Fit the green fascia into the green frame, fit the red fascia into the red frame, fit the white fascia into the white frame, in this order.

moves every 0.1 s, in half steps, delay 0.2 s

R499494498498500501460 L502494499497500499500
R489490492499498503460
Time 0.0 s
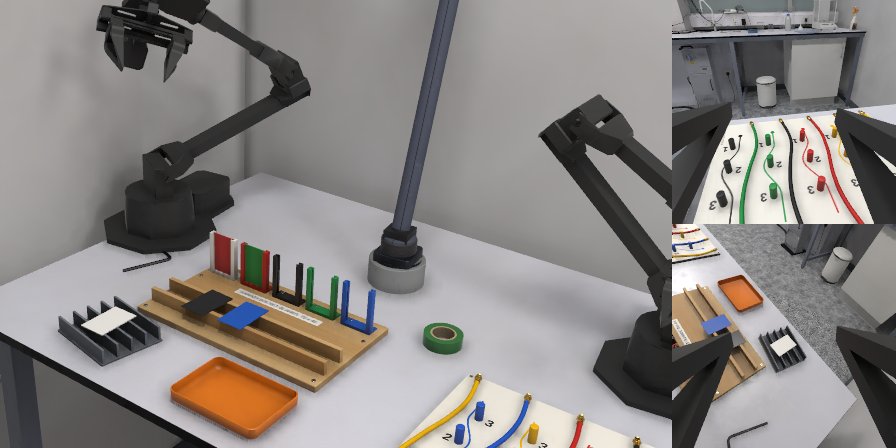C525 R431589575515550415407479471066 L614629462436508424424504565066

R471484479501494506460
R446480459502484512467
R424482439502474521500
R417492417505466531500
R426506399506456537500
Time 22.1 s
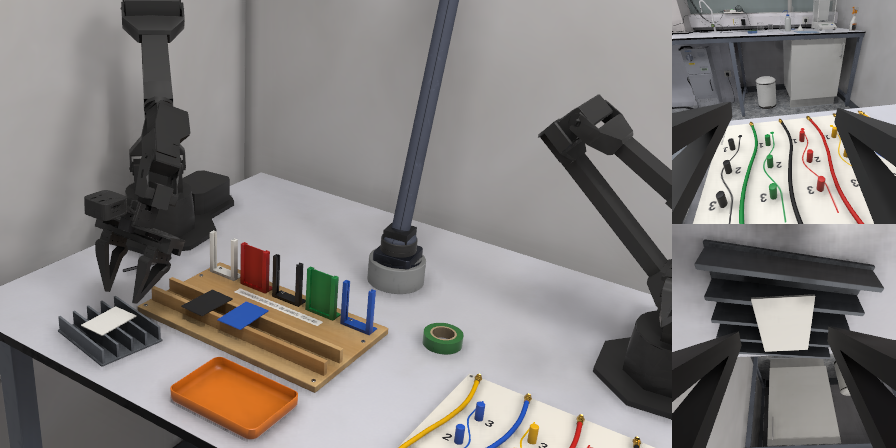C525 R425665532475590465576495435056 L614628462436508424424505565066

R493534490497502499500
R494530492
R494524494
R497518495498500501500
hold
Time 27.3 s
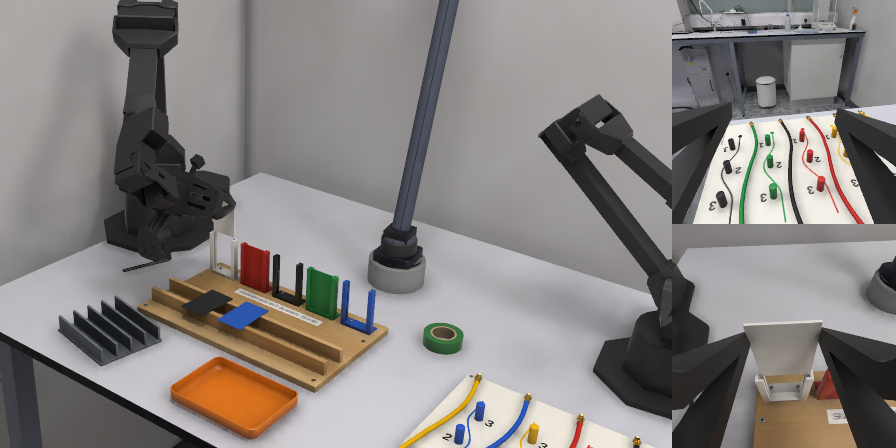C525 R461639571556544570578500437044 L614628462436508424424505565066

hold
hold
hold
R502514499
R502532499
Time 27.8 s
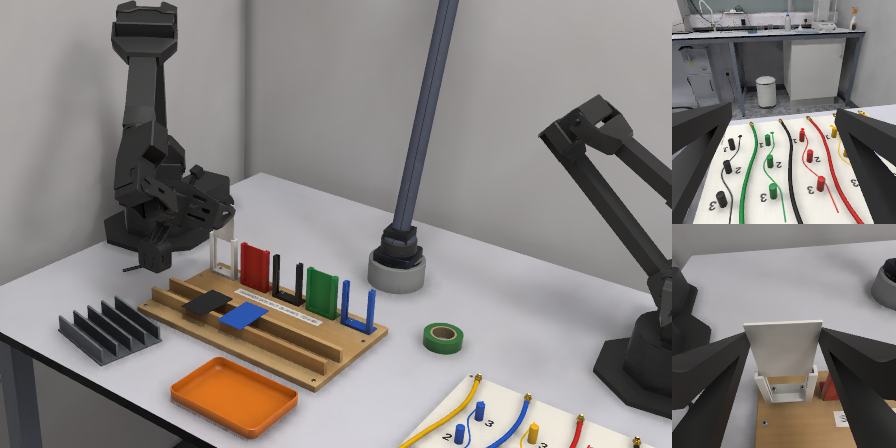C525 R461642571556540572578504437044 L614628462436508424424505565066

R500546500
R500550500496500497500
R499546498
R497538499497502499500
R497526499
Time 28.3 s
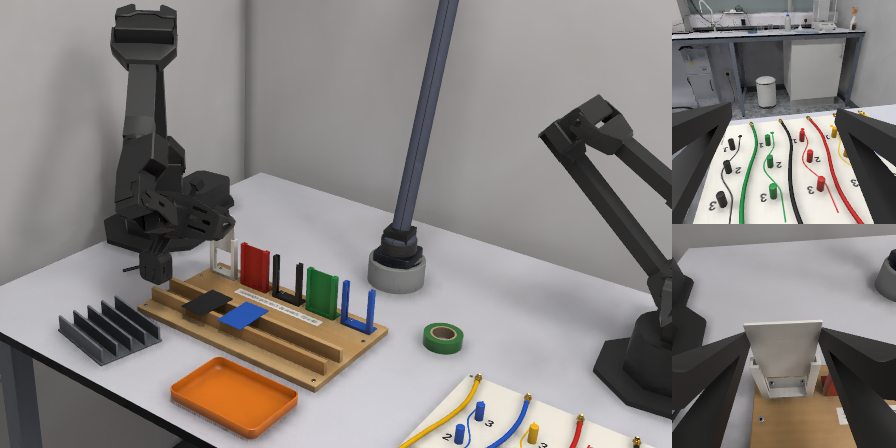C525 R462648571556540572578503437044 L614628462436508424424505565066

hold
hold
hold
R499502498498500501513
hold
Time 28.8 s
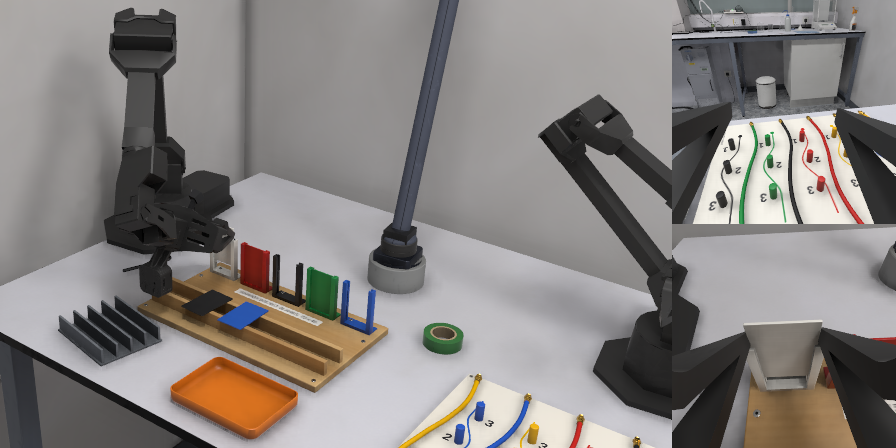C525 R461653571557540571578502437044 L614628462436508424424505565066

hold
hold
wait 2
R502494504497500499468
R506484506
R509482504494500497500
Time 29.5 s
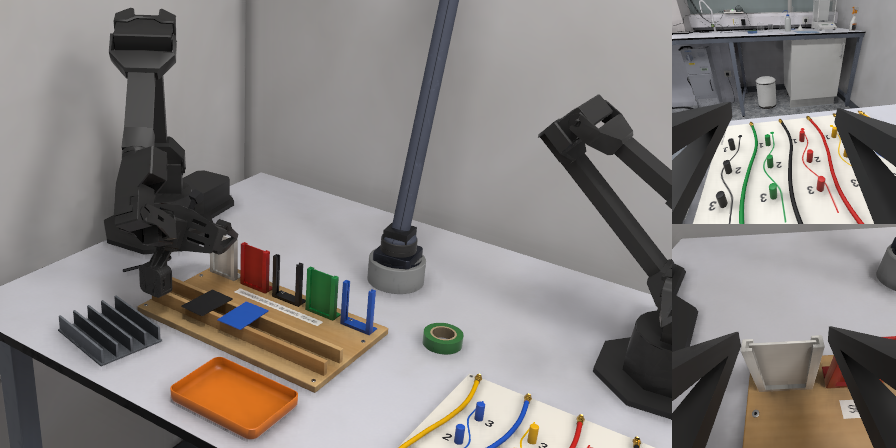C525 R462653570558540571577502436056 L614628462436508424424505565066

R511484503
R505498502495500498500
R504512503497500499500
R503514501
hold
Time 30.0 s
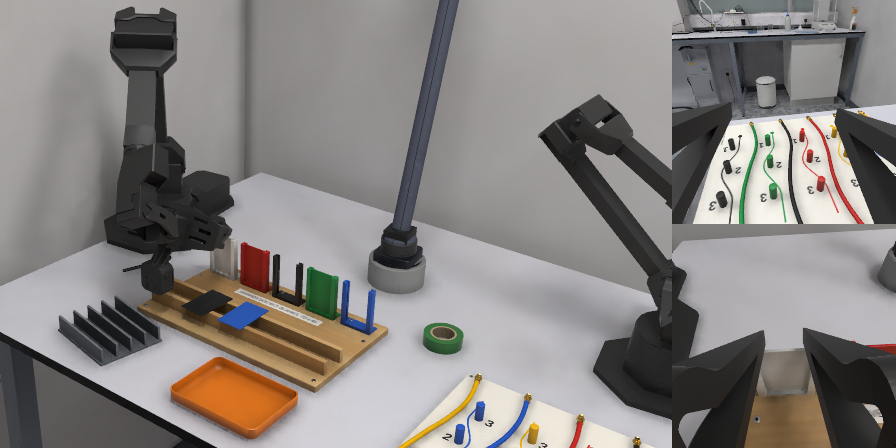C525 R462652571558540571577502436024 L614628462436508424424505565066

R503506501500498500500
hold
R502502499498498501500
R500476484491502500500
R496450463483506502540
R487436434472512506540
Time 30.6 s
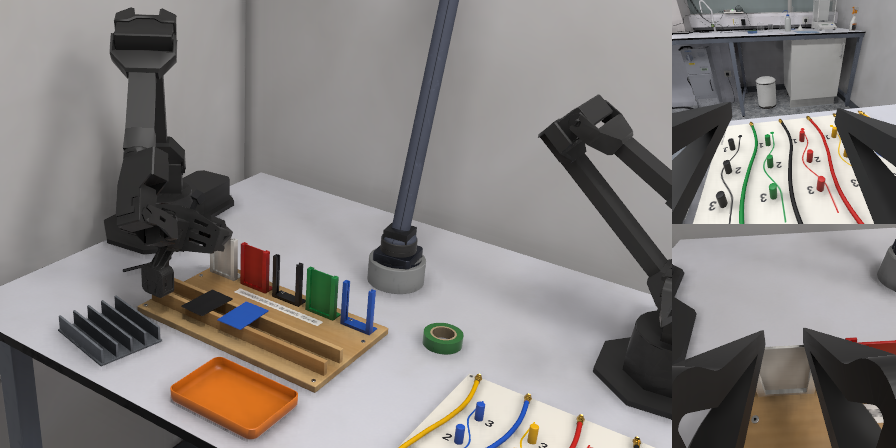C525 R462653571558540571577502436024 L614628462436508424424505565066

R480434416466516509540
R475446416466516509533
R477456428472514508500
R485466451478508505500
hold
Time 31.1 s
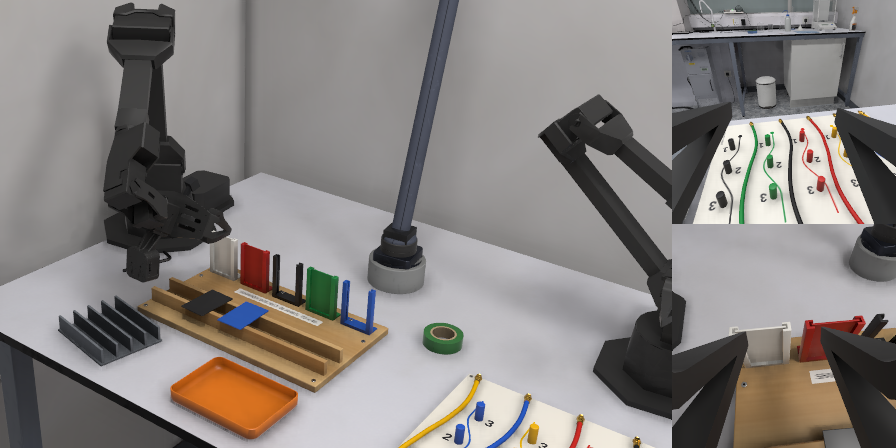C525 R460646561561551561572497431051 L614628462436508424424505565066

R497480486
R498482492491502500500
hold
hold
hold
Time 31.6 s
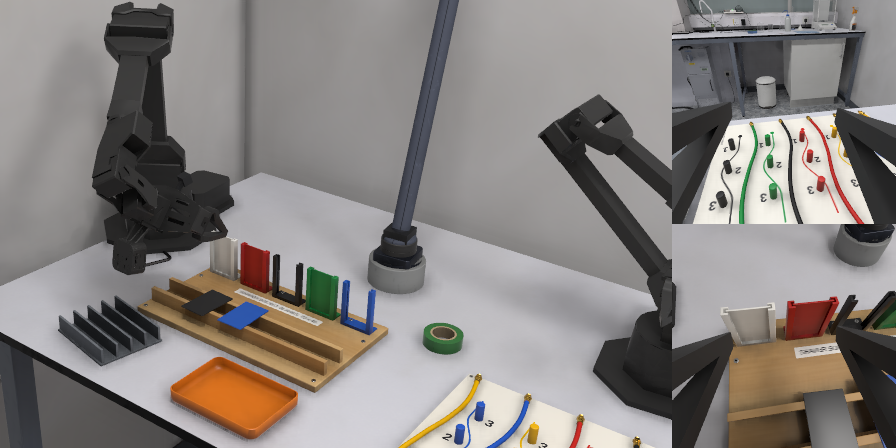C525 R458644555561556556570495429066 L614628462436508424424505565066

hold
hold
hold
hold
hold
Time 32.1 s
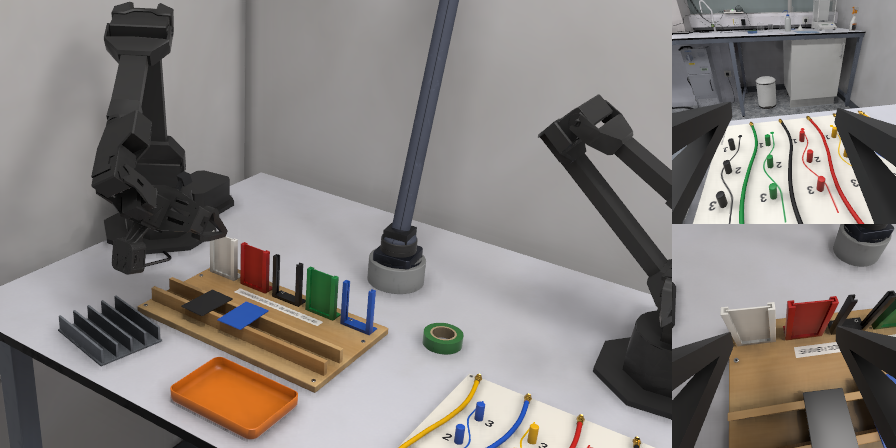C525 R458644555561556556570495429066 L614628462436508424424505565066

hold
hold
hold
hold
hold
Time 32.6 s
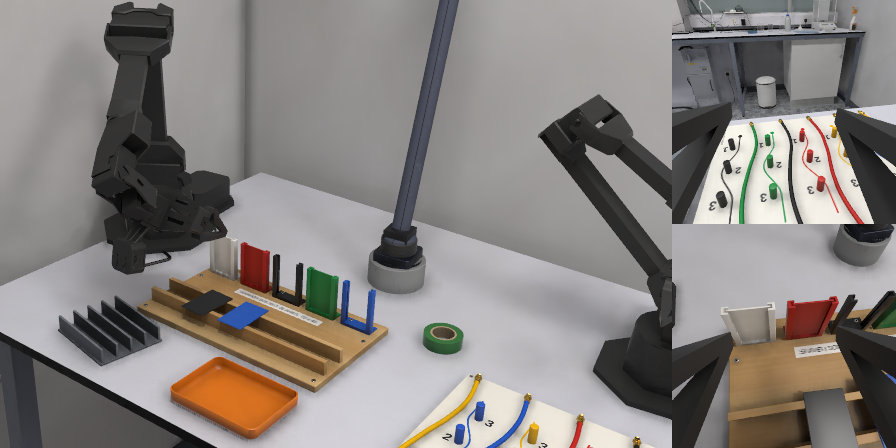C525 R458644555561556556570495429066 L614628462436508424424505565066

done
